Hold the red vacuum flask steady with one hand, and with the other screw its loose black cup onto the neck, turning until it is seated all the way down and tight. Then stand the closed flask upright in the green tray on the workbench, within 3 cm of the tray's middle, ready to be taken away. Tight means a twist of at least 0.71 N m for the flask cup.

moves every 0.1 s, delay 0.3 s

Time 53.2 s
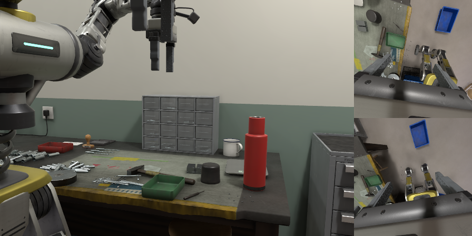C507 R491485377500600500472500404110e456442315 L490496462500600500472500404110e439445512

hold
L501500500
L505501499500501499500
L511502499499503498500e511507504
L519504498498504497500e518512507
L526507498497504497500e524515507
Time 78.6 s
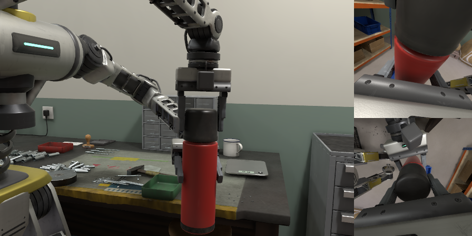C507 R513530411498600500600502508078e472457355 L513555406508534406400499491074e470512513

R499488500
R499477500
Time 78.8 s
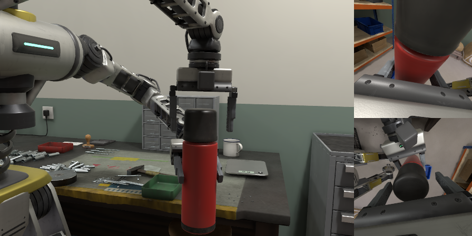C507 R513530411498600499600502506110e472457355 L514555406511534407401500488074e470511514

R499467500500497500500
R499463500500493500500 L499498503500499500500
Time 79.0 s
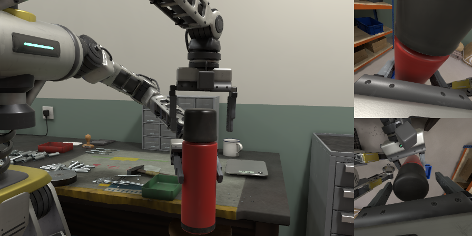C507 R513529411498600499600502506110e472456355 L514555406511534407401500488074e470511514

R500469500500490500500 L497498513500495500500
R500478500500488500500 L495498523500492500500
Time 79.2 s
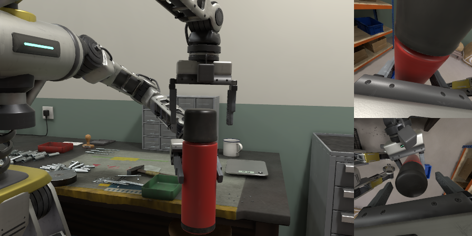C507 R513524411499600499600502506110e471455355 L514555406511534407401500488074e470511514

R499488500500491500500 L495498524500492500500
R500494500500496500500 L496498519500493500500
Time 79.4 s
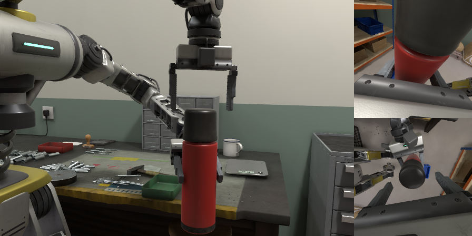C507 R513516411499600499599501511110e470452355 L513555407512534407401500488074e469511514

R500497499500498500500 L496498517500493500500
R499497500500498500500 L496498518499493500500
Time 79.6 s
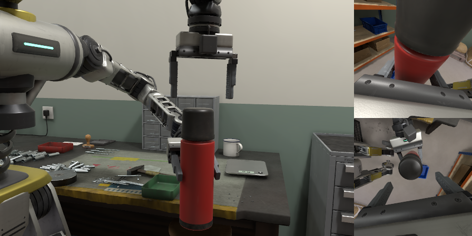C507 R513511411499600499598502520110e469451355 L513555411517534408402500481074e466507517

R499497500500498500500 L496498518500494500500e495478505
R500498500500498500500 L496497516500495500500e503473504
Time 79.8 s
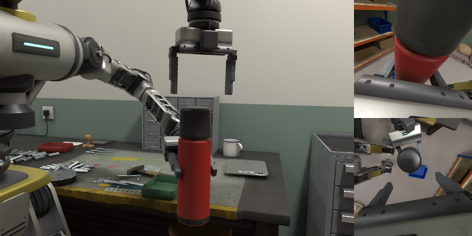C507 R513510411499600499597502523110e469451355 L512555416523535409403500476074e462504519

L498497512500495499500e511472499
L497497510499496499500e516471496
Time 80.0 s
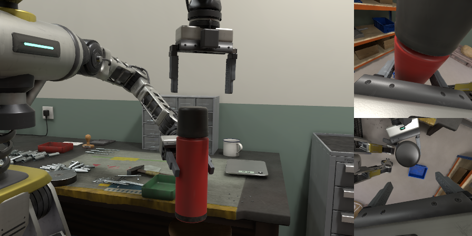C507 R513509411499600499597502525110e469451355 L511555420528534410405499470074e460500521

L499497512500495499500e517468493
L499498513500495500500e514473493
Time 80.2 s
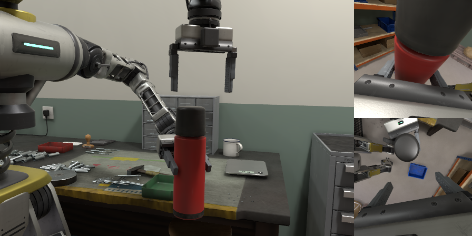C507 R513509411499600499596502526110e469451355 L510555424531535412406499467074e460495522

L500498513500495500500e509480494
L499498512500495500500
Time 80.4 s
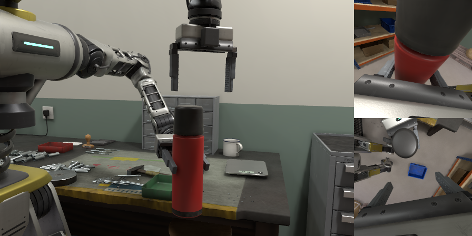C507 R513509411499600499596502526110e469450355 L509555426534534412407499464074e463488521

L497498518500493500500
L493498532500488500500
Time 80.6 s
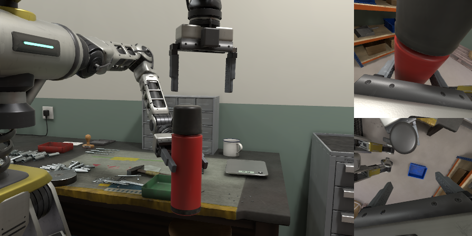C507 R513509411498600499596502526110e469450355 L509555429537535414408499460074e466482519

L491498544500484500500
L491498548500483499500
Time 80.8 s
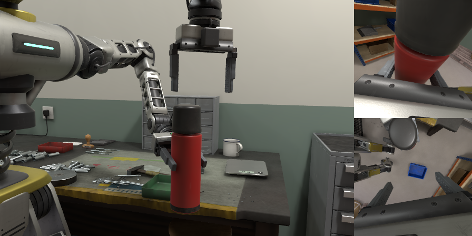C507 R513509411499600499596502526110e469451355 L509555432541535416410499456074e467479519

L491498548500483499500
L490498548500482500500
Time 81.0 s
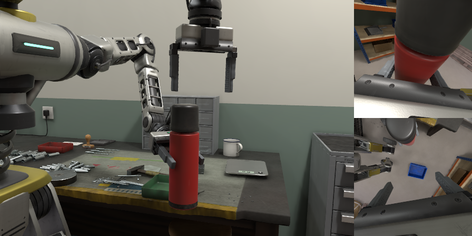C507 R513509411498600499596502526110e469451355 L507555438548535419414499449074e468473517

L489498548500482500500
L489498549500483500500
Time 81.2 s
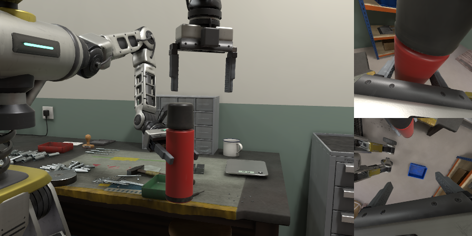C507 R513509411499600499596502526110e469451355 L505554449558535427422500438074e468468516

L489498549499483500500
L488499549499482500500
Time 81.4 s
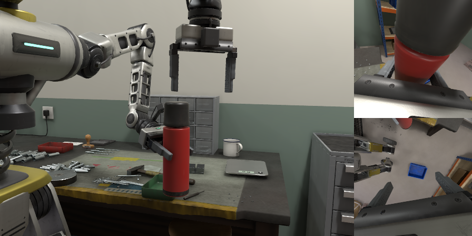C507 R513509411498600499596502526110e469451355 L503554460568535435431500428074e468465515

L488501547500483500500
L489505544500485500500
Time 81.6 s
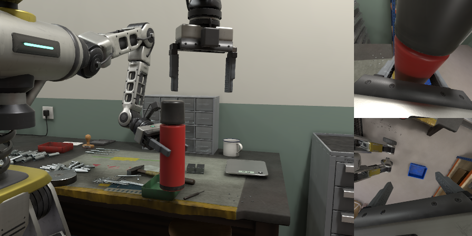C507 R513509411498600499596502526110e469451355 L501554471576535445441501419074e468464515

L491511534500488500500
L495520518499493501500
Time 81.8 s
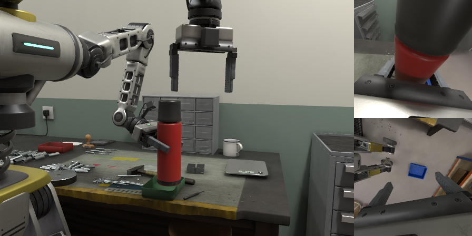C507 R513509411498600499596502526110e469451355 L499554482583535456453500412074e467464515

L498523504
L499519499500500500500
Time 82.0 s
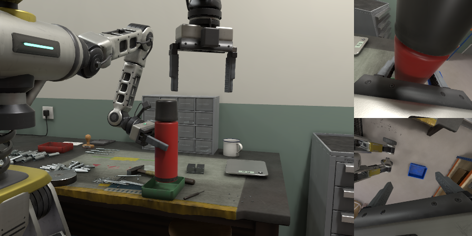C507 R513509411499600499596502526110e469451355 L496555492587535466463501407074e466466516

L499513499
L499507500
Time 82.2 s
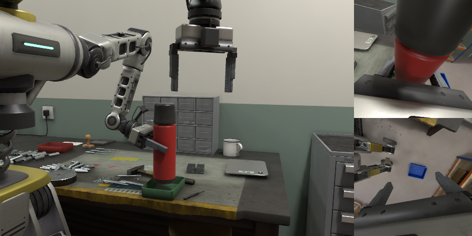C507 R513509411499600499596502526110e469451355 L495561497589536471469500405074e464473519

L499502500
hold
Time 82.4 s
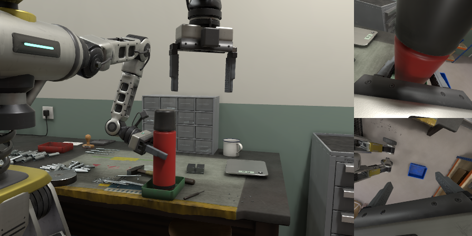C507 R513509411499600499596502526110e469451355 L495564496589536471469500405074e463475520

hold
L500501500500500500536
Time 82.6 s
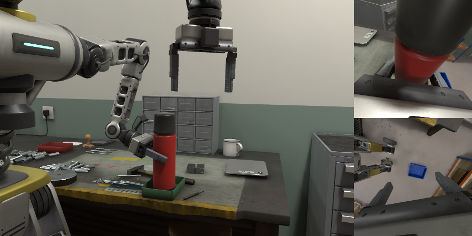C507 R513509411499600499596502526110e469451355 L495566496589535471469500405074e463477520

hold
hold
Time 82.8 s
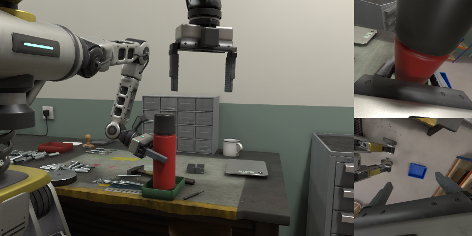C507 R513509411499600499596502526110e469451355 L495566496589535471469500405074e463477520

hold
L496499501
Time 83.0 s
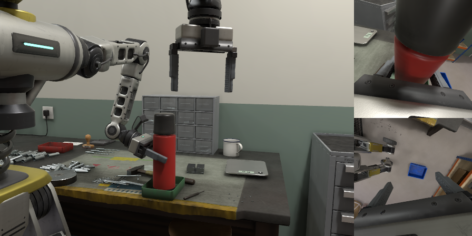C507 R513509411499600499596502526110e469451355 L495566496589535471469500405090e463477520

L487495504
L477491507
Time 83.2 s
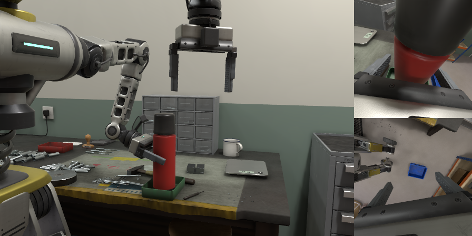C507 R513509411499600499596502526110e469451355 L495567496589535471469500405110e463477520

L468487510
L463485512
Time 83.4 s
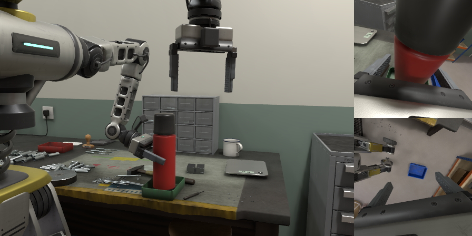C507 R513509411499600499596502526110e469451355 L495566497589535471469500405110e463477520

L462485512
L466486511
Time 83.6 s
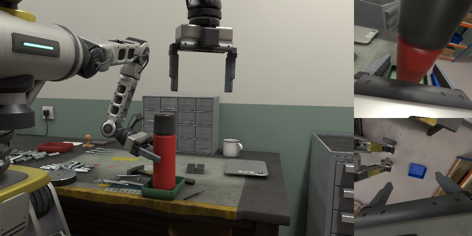C507 R513509411499600499596502526110e469451355 L488564499589535471469500405110e463476520

L475490508
L485494505
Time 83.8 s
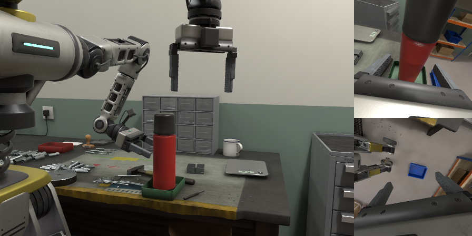C507 R513509411499600499596502526110e469451355 L482561501589536471469500405110e463476520

L493497502
hold
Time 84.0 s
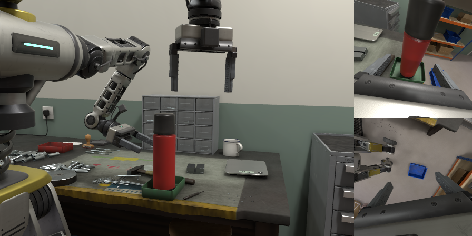C507 R513509411499600499596502526110e469451355 L474558503589536471469500405110e463477520

hold
hold
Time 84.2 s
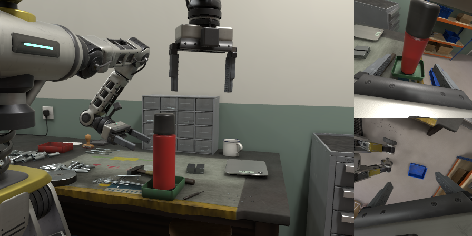C507 R513509411499600499596502526110e469451355 L470557505589536471469500405110e463478520

hold
hold
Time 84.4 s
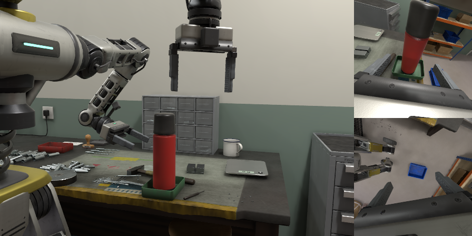C507 R513509411499600499596502526110e469451355 L470556505589535471469500405110e463478520

hold
hold
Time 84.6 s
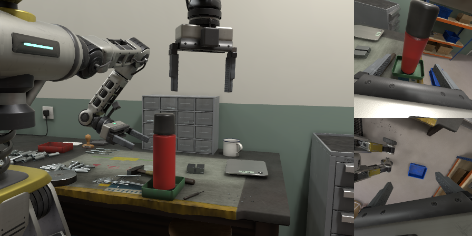C507 R513509411499600499596502526110e469451355 L470556505589535471469500405110e463478520

hold
hold
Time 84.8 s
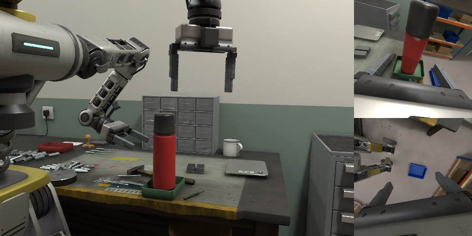C507 R513509411499600499596502526110e469451355 L470556505589535471469500405110e463478520

hold
hold
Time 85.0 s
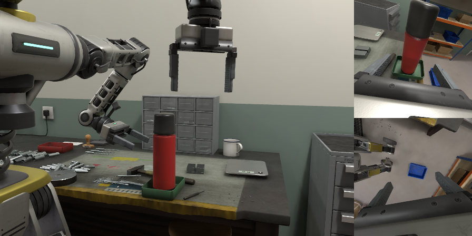C507 R513509411499600499596502526110e469451355 L470556505589535471469500405110e463478520

done
